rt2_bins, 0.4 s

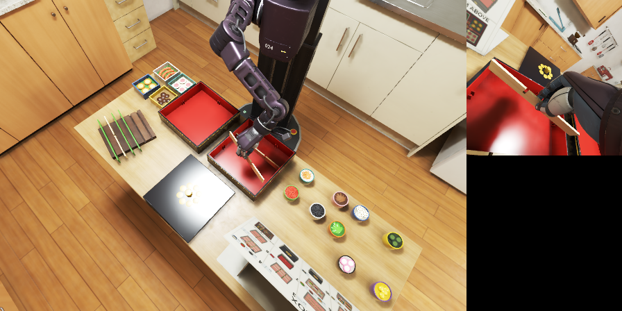R 563 81 104, 7 -5 -100, 85 -52 9, 1, tips 13 33 105, 20 46 106, 5 46 105, -8 35 50, -18 34 45. Base. Camera 953 211 879, -42 -19 -89, -45 89 2

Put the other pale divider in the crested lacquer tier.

0 128 129 119 130 136 132 255 128 128 128 128 128 128 128 128 128 128 128 128 128 128 128 128 128 128
